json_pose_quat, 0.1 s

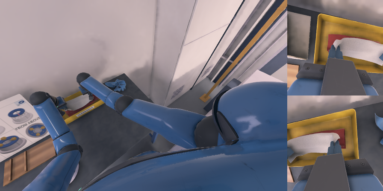R 696 169 87, 32 19 -93, 29 -95 -10, 4. L 644 351 87, 36 5 -93, 26 -97 5, 4. Base. Camera 98 -28 726, 54 -22 -81, -38 -92 0
{"right": {"position": [0.696, 0.169, 0.087], "rotation": [0.074, -0.972, -0.136, -0.175], "gripper": 0.004}, "left": {"position": [0.644, 0.351, 0.087], "rotation": [0.002, -0.974, -0.132, -0.184], "gripper": 0.004}, "base": [0.000, 0.000, 0.000]}

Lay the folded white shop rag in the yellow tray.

{"right": {"position": [0.696, 0.168, 0.073], "gripper": 0.003}, "left": {"position": [0.644, 0.351, 0.073], "gripper": 0.003}}
